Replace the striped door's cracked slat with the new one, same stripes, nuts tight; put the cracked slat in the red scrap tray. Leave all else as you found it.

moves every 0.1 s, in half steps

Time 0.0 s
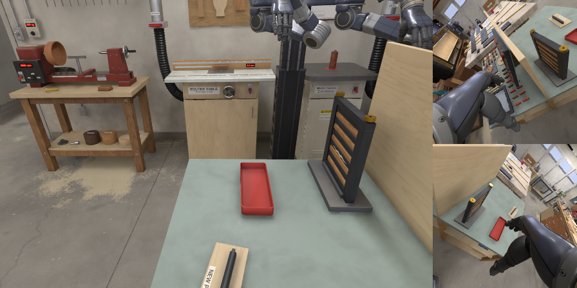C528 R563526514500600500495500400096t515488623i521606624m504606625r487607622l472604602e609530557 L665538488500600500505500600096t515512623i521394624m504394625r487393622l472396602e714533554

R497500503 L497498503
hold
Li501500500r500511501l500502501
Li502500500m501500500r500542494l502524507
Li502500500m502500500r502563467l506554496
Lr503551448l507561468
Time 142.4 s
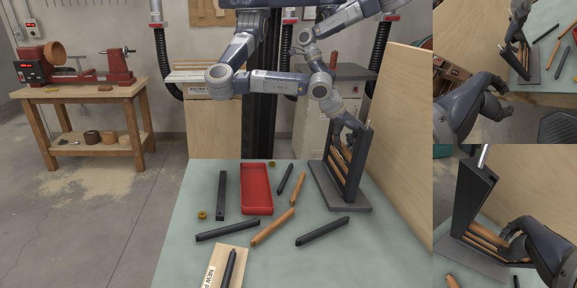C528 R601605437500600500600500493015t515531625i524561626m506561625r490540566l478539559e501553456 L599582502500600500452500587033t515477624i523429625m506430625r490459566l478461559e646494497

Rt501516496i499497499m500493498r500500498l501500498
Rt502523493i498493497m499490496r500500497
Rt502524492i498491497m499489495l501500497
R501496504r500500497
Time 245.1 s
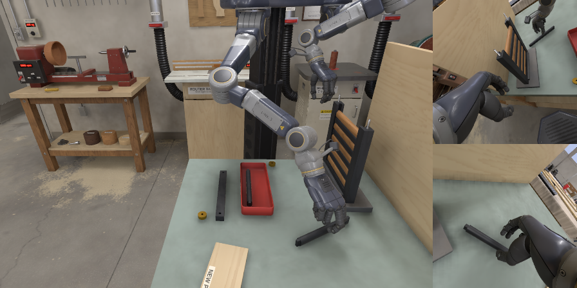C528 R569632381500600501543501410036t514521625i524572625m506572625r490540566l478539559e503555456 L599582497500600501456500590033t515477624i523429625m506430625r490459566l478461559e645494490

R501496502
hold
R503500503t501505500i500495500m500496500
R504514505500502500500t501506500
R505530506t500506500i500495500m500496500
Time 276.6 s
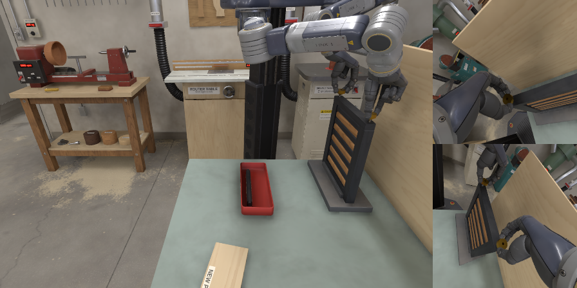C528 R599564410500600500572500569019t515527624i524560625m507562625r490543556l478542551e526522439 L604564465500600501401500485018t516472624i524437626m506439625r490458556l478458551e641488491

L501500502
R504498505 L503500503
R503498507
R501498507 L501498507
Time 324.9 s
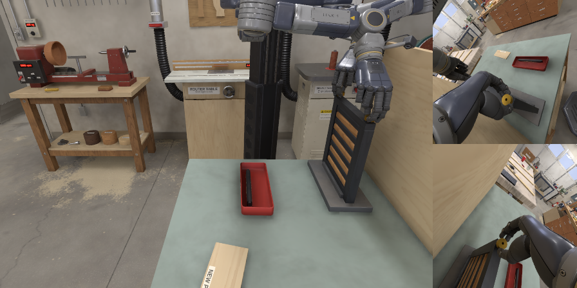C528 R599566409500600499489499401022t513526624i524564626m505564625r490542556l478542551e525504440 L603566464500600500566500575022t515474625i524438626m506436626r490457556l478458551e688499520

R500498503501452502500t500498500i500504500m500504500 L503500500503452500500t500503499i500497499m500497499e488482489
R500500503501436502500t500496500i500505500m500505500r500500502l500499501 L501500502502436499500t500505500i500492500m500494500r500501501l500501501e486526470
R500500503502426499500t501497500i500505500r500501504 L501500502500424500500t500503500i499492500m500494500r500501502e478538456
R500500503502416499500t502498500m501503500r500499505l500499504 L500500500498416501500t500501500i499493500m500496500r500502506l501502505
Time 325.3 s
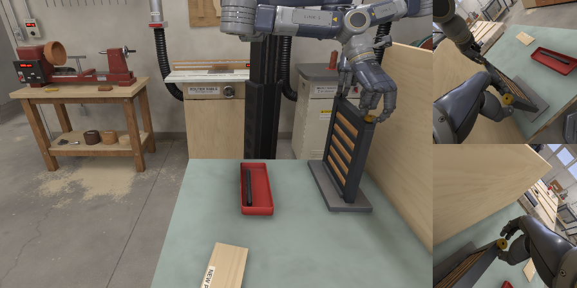C528 R599566409499600501538501407031t513523624i524569625m505569625r490542559l478541552e513505442 L604566464499600500522500598033t515478624i523430626m506430626r490458557l478459552e685501514

R498498504500410500500t502500500r500499503l501499503e440514518 L498498501500410500500t500499500i500498500m500499500r500501504l500501503
R497498503499414498500r500498504l501499506 L498498501502412499500i501501500r500503504l501502506
R498498501499422498500r500498504e471532508 L500498503500420497500r500501505e425492439
R501498502500424500500l500499504 L501502504500424497500i500501500l501501504e426484449
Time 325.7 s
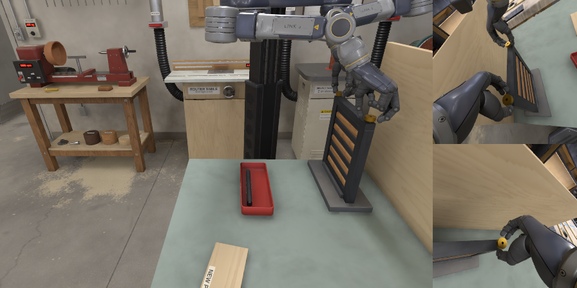C528 R599566409500600500585501447032t515523624i524570626m506570625r490540564l479540558e502510445 L603566464500600500460500592032t515477624i524430625m506429626r490460564l479461558e671500501

R503498503500422500500m500501500r500500502l500500502 L503500503500422500500r500499503e426490457
R501500504500420500500l500500501 L503500503500420500500e431496463
R501500504499414498500r500501501 L501500504502416499500r500500501e428480471
R501500504497408500500 L501498504502410499500e425462481
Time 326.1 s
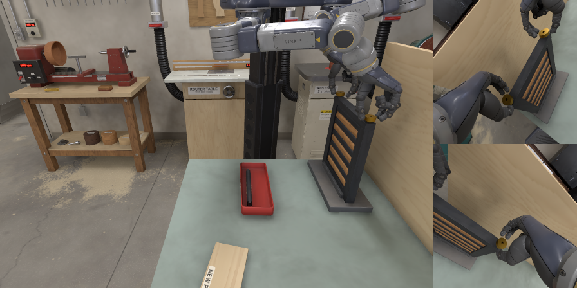C528 R599566409500600501600500507032t515523624i524570626m506571625r490540565l478539559e506521443 L603566464500600500414500551032t515477624i524430625m506429626r490460566l479461559e655497493

R499500506498406501500 L501498504500406500500e435470486
R501498507500408500500r500500501 L501498504498410501500e447478491
R502498506500424500500 L503498503500426500500e456478497
R501498504498446501500 L503498503500446500500e470486498
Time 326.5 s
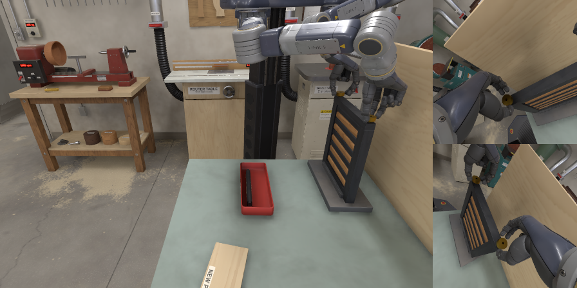C528 R599566409500600501578499563032t515523624i524570626m506571625r490540566l478539559e522522439 L604566464500600500400500492032t515477624i524430625m506429626r490460566l479461559e643490491

R501498504498472501500 L501498504500472500500
hold
hold
L500500503
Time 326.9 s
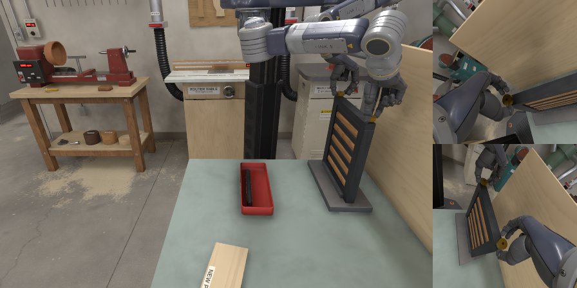C528 R599566410500600500573500569032t515523624i524570626m506571625r490540566l478539559e526521439 L604566464500600500401500485032t515477624i524430625m506429626r490460566l479461559e641490490

hold
hold
Rt500505500i500494500m500496500 Lt500495500i500505500m500506500
R500498503
R500498503499498498500t500505500i500494500m500496500 Li500505500m500506500
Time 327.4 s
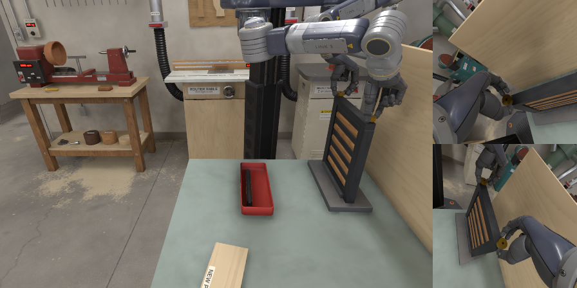C528 R599566409500600500573500569026t515526624i524566626m506568625r490540566l478539559e526521439 L604566464500600500401500485026t515474624i524433626m506434626r490460566l479461559e641490490

Rt500502500i500494500m500496500 Lt500501500i500506500m500506500
R501498504500500500500t500499500i500499500m500496501 Lm500506500
Rm500496500 L503500503498500501500i500506500m500501499
Rt501506499i499496499m500499500 Li500506500
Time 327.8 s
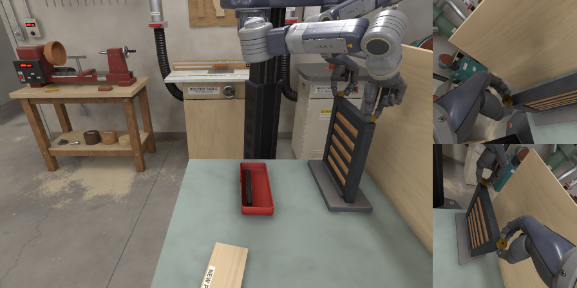C528 R599566409500600500572500569023t515526625i524564626m506564626r490540566l478539559e526522439 L604566464500600500401500485022t515476625i524439626m507438626r490460566l479461559e641490490

R500500503500504500500t501514497i499492498m500497498r500500497l500500498 L498500501500504500500t500498500i500501500m500503499
R500500503500518500500l501500497 L498498501500518500500t500490498i499504498m500507498r500500499l500500499
R500498503500536500500t501514496i498492498m500496498r500500497 L500498503500536500500t501484496i498506497m499509497r500500497l500500497
R500498503500558500500t502515496i498491497m500496498r500500497l501501498 L500498503500558500500t501484496i498508497m499509497l501500497
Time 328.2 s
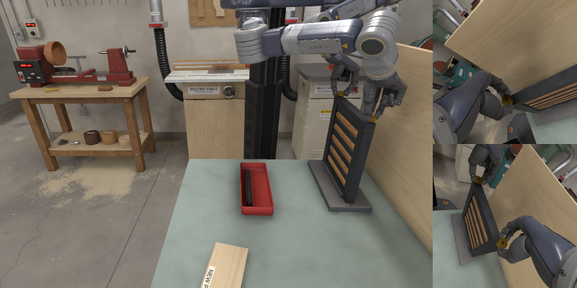C528 R599566409500600500581500558020t514529624i525563626m506564625r490540563l479539557e521523439 L604566464500600500400500499019t516474624i524440625m507438626r490460565l479461558e642489491

R501498502500574500500t503514496r500500497l500500498e430504515 L500500503500574500500t500484496m499510496r500500497e536494512
R501498502499582498500r500500497l500500498 L500498503498582501500i499508497r500500497l501499497
R501498502500584500500t504515496i498490497m499495498r500500497l500500498e440482518 L501498504498584501500t499482495i499509497m500510496
R503498500500584500500t504516495i498489496m499494497l500501498 L501500504500584500500t499481494i499510496m500511495r500500497l500500498e568512520
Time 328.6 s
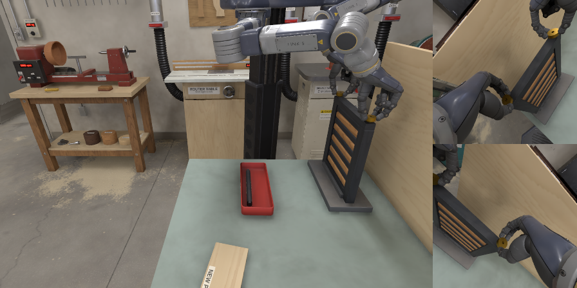C528 R599566409500600500600500503019t514529624i525563626m506564625r490540560l479540554e506521443 L603566464499600500417500555018t516473624i524440625m506439625r491460561l479460555e651486495

R503498500500584500500t503513496i498490497m500495498r500501497l500501498 L501500504500582500500r500500497l500500498e583542520
R501496502499582498500m500496499l500501498 L501498504500580500500l500500498
R501496502499578498500t502515496 L501498504500578500500
R501498502502578499500t502514496m500497499r499501499l500501499e519466495 L501498504500576500500i498509497r499499498l500499499
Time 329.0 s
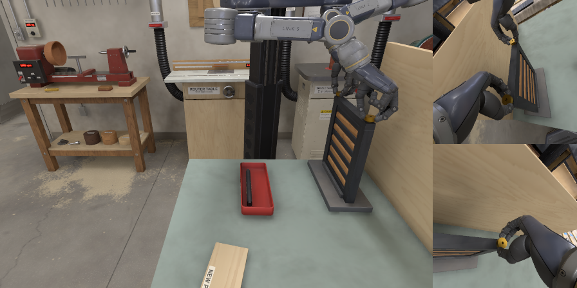C528 R599566409500600500584500446019t515529624i525563626m506563624r491541557l478541552e502510445 L603566464500600501463500593018t516473624i524441625m506439625r491460558l479460553e667492501

R501498502502580499500l500501499 L503498503498578501500
R501498502500582500500r499501499 L503500503500580503500e574512563
R501498502500584500500 L503498503501582502500t498482494r500498499l500499499
R501498502500580500500t503515496r500502499 L504498505500578500500e552512555
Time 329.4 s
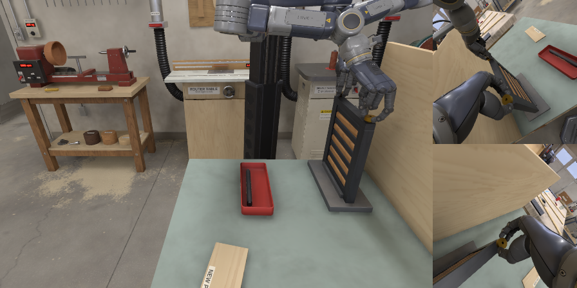C528 R599566409500600500538500407019t514529624i525563626m506563624r490542556l478542551e511504443 L603566464500600501523499597018t516472624i524440625m506438625r490459557l478459552e681494513

R501498502500574500500t503517495i498489497m500496498 L503500503501574502500
R501498502500568500500t504520494i497489496m500495498 L503498503501566502500
R501498502500556500500i497488496 L503498503500554503500
R501498502501540502500 L503498500500538503500e516530510
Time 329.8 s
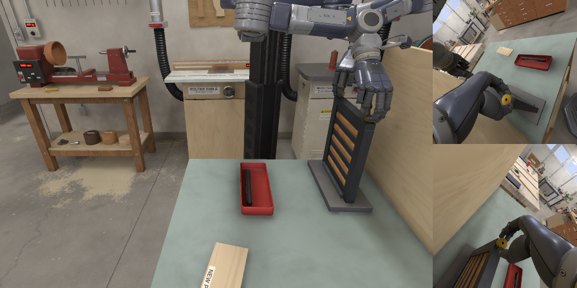C528 R599566409500600500489500401019t514528624i524562626m506563624r490543556l478542551e524504440 L603566464500600500567499574018t516472624i524440625m506438625r490458556l478459551e688499520

R501498502501520502500 L503498500
L503498500500504500500
hold
hold
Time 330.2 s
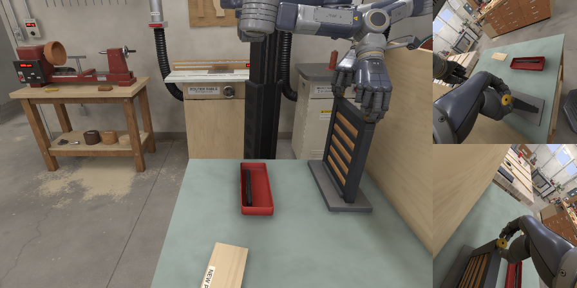C528 R599566409499600500481500402019t514529624i524562626m506563624r490543556l478542551e527504440 L603566464500600500573500568018t516473624i524440625m506438625r490458556l478459551e689500520

R501498502502496499500t503513497i499493498m500497499 L503498500501492502500t498489497i499505498m500508497
R501498502500488500500t501502500i500499500m500499500 L503498500501486502500t500498500i500501500m500501500
R500498503500474500500t500499500i500501500m500501500e477494503 L503498500502472499500t500501500i500499500m500499500
R501498502500458500500t500498500i500503500m500503500 L504500502502456499500t500502500i500497500m500498500
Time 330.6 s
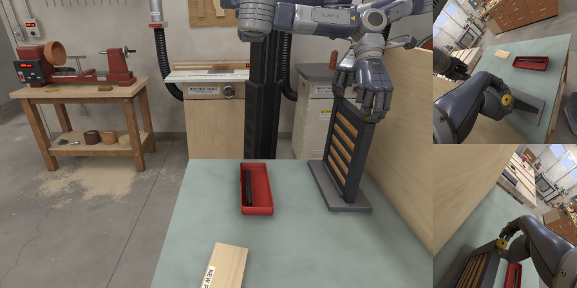C528 R599566409499600500490500400022t514527625i524563626m506563625r490543556l478542551e524504440 L603566464500600500565500576021t516474624i525439626m507437626r490458556l478459551e688497520

R500498503500440500500t500497500i500504500m500504500 L503500503502440499500t500503500i500496500m500497500e487508477
R500500503500428500500t500496500i500507500m500505500r500499501l500499501 L501500502500428500500t500505500i500492500m500493499r500501501l500501501e484542461
R500500503500420500500r500499502 L503500500500418500500t500502500i499492500m499494499r500503503l501502503
R500498503502414499500t501499500r500498506l500499504e437518517 L502500499500412500500m499496499r500501506l501502505
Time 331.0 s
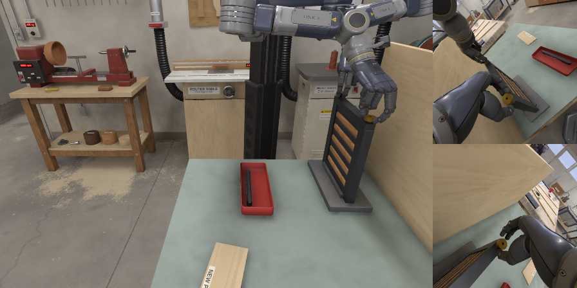C528 R599566409499600500541501409031t514523625i524570626m506569625r490542557l478541551e510506442 L604566464500600501519499598032t516478624i524431626m507430625r490459557l478460552e683500512

R498498504499414498500i500501500m500501501r500499504l501497505e451512516 L498498501500414500500t499499500i499498500r500501505
R497496503499420498500m500501501r500497504l501498506 L498498501500418500500i500501500m500501500
R500498503500424500500r500499505 L500500503502422499500r500500502l500500502e428492445
R501500502500424500500 L501502504502424499500r500500502e427486454
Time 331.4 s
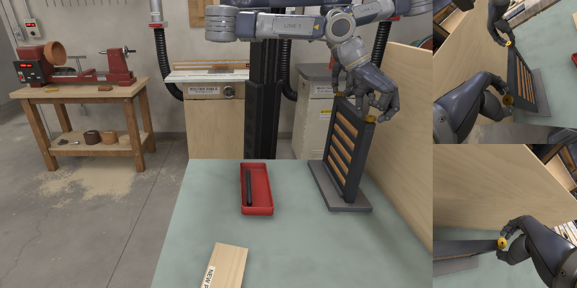C528 R599566409499600500586501449033t515523625i524571626m506570625r490539563l479539558e502511445 L603566464499600500459499591032t515477624i524430626m506430625r490460562l479461556e669499499

R500500503500422500500r500501503l500500502 L503500503500422500500r500500502l500500502
R501500504500416500500 L503500503500418500500r500500502l500500502e431486468
R501500504500410500500r500500501 L501500504502412499500r500500502e427476474
R499498506497406500500 L501498504500408497500e428470481
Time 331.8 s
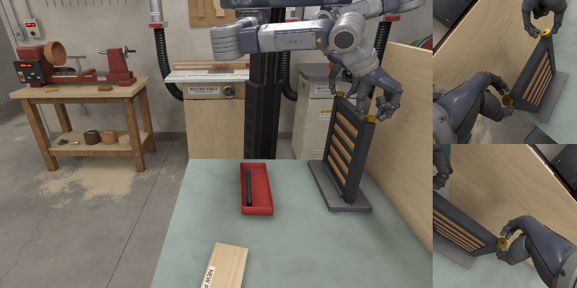C528 R599566409500600501600500509032t515523625i524571626m506570625r490540566l478539560e508522443 L604566464499600500413499550032t515477624i524430626m506430625r490460565l478461559e653496492

R501498507497406500500 L501498504500406500500e436468490
R502500506500418500500 L501498504500418500500e454482494
R503498503500436500500 L503498503500438500500e468486498
R501498504498462501500 L504500505500462500500e480486501
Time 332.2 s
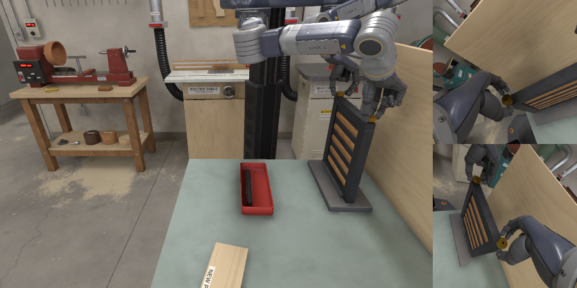C528 R599566409500600501577499564032t515523625i524571626m506570625r490540566l478539560e524522439 L604566464500600500400500491032t515477624i524430626m506430625r490460566l478461559e642491490

R499498506498484501500 L501498504
R498498504
hold
Rt500502500i499498500m500499500 Li500502500m500501500
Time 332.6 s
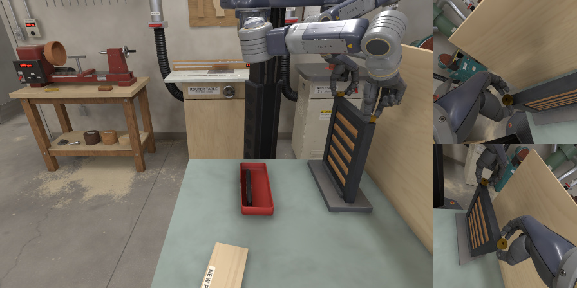C528 R599566410500600500572500569032t515523625i524571626m506570625r490540566l478539560e526522439 L603566464500600500401500485032t515477624i524430626m506430625r490460566l478461559e641489490

Rt500506500i499494500m500495500 Lt500496500i500506500m500505500
Ri500494500 L501500504
Rt500506500i500494500m500495500 Lt500496500i500506500m500505500
Rt500500499i500494500m500495500 Lt500501500i500506500m500505500
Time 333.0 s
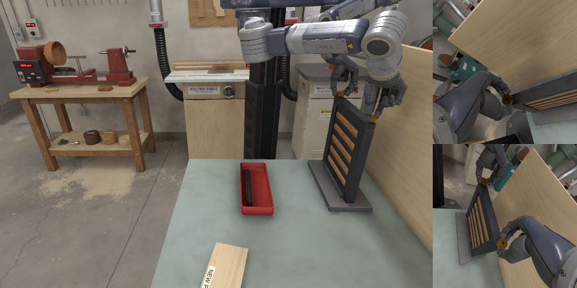C528 R599566409500600500572500569023t515527625i524565626m506565626r490540566l478539560e526522439 L603566464500600500401500485023t515474624i524436626m506435625r490460566l478461559e641489490

Ri500498500m500497500 Li500506500m500505500
Rt501509498i499495498m500496498r500500499l501500499 Lt500496499i499503499m500501499
Rt502518496i499493497m500494497r500500497l501500497 L500498503t501488498i498505498m500504498r500499498l501500499
Rt502523493i499490496m500492496 Lt502480495i498508496m500507496r500500497l501500497
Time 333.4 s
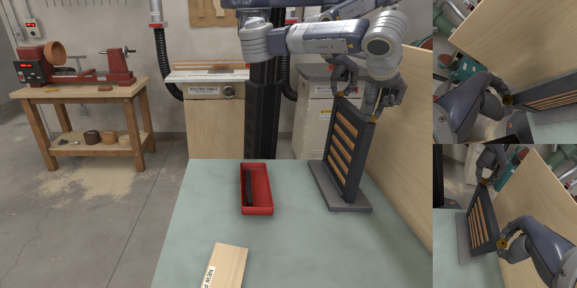C528 R599566409500600500572500569020t515528624i524563625m506563625r490540565l479539559e526522439 L604566464500600500401500485021t515474624i524439626m506437625r490460565l479461559e641489490

R498498504500512500500r500500497l501500497 L500498503500510500500t502480494i498510496m500508496
R501498504500530500500t502520494i498489497m499491496r500500497l501501497 L501498504500528500500t502481494i498512496m500510496r500500497l501500497
R501498504500550500500m499490496 L501498504500550500500r500500497l501499498
R503498503498568501500r500500497l500500498 L500498503500570500500t500481495l500499498
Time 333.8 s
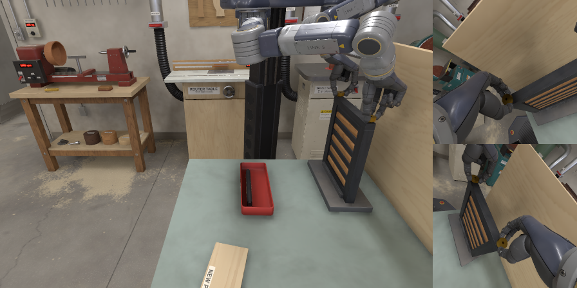C528 R599566409500600500585500552019t514530624i525563626m506564625r490540561l479540555e519523440 L603566464500600500400500506019t517472624i523438625m507437625r490460561l479461555e643488491

R501498502498580501500t504520494r500500497l500500498 L501498502498580501500r500500497l500500498e544496513
R501498502499584498500 L501498502498582501500
R501498502499584498500e444476517 L501498502500582500500r500499497l500499498e563512518
R501496502502584499500r500501498l500501499 L500500503500584500500e576530521
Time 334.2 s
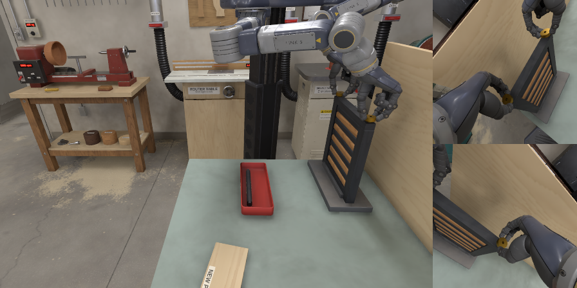C528 R599566409499600499600501493018t515530624i524563626m505563625r490540558l479540553e505521444 L603566464500600500422500563019t516472624i523439625m507437625r491460558l479460553e653488495

R503498500502582499500 L500498503500582500500e579528528
R503498500500580500500 L500498503500578500500t500481494r499499499l500499499
R501498502500578500500t501520493m500493497r499501499l500501499e510472497 L500498503498576501500e572502547
R501498502499580498500 L500498503498580501500
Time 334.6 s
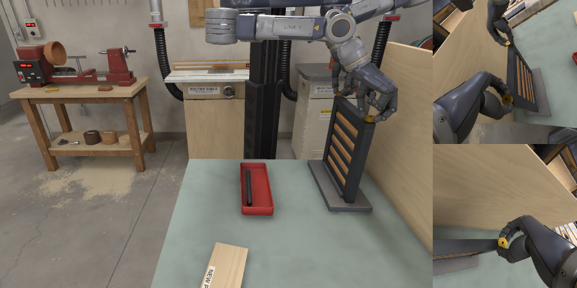C528 R599566409499600500579501438018t516529624i524563626m505563625r490541557l479541552e502511445 L603566464500600500471499596019t516472624i523439625m507437625r490458557l478459552e670492503

R501498502500584497500 L500498503500582500500i499511497r500499499e572508560
R502498499500586500500r500502499 L500498503500584500500
R502498499500584500500 L501500504500582500500e556512557
R500498500500578500500 L501500504500576500500
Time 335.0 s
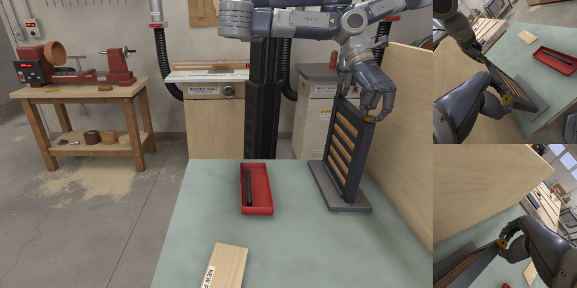C528 R599566409500600500535500406019t514529624i524563626m505563625r490542556l478541551e513507442 L603566464500600501526499597018t516472624i524439626m507437625r490458556l478458551e683494515

R500498500500570500500 L500500503500568500500
R500498500501560502500 L500498503500558503500
R498498501501546502500e549496494 L500498503500544503500e517532512
R498498501501526502500 L498498501500526500500
